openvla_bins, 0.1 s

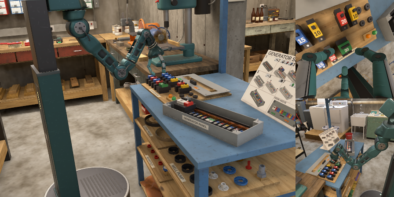R 76 -163 1751, 24 97 -1, -60 14 -79, 63, tips 0 -39 153, 35 20 153, -35 20 153. Base. Camera 576, -6 -94 -34

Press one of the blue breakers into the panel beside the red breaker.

120 121 149 130 130 130 108 128 128 128 128 128 128 128 128 128 128 128 128
